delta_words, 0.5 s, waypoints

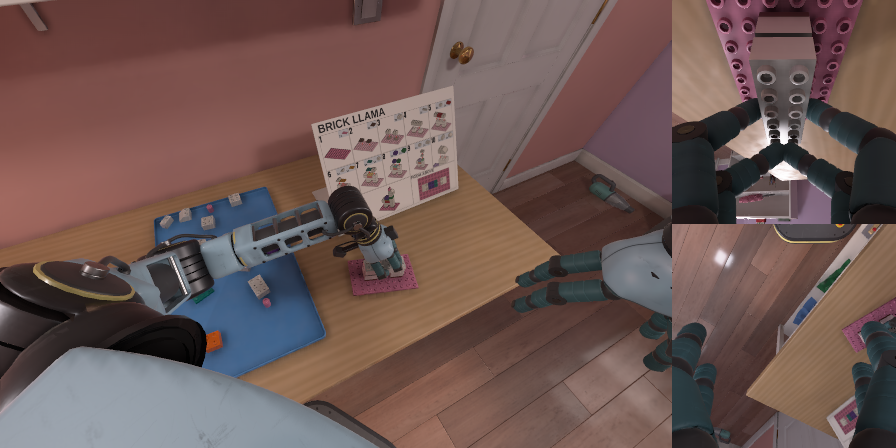R 287 323 118, 0 100 0, -88 0 48, 112, tips 19 -66 131, 19 66 131, -19 66 131, -19 -66 131. L 128 581 344, 47 88 4, -11 1 99, 25, tips 19 20 129, 19 -21 130, -19 -5 126, -19 5 126. Base. Camera 643, 0 79 62, 100 0 0

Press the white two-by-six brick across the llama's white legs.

R right 0 tipaway 0i500500500m500500500 L right 3 down 12 away 1 close 15t500475489i500541477m500521485r500477485 B500500500
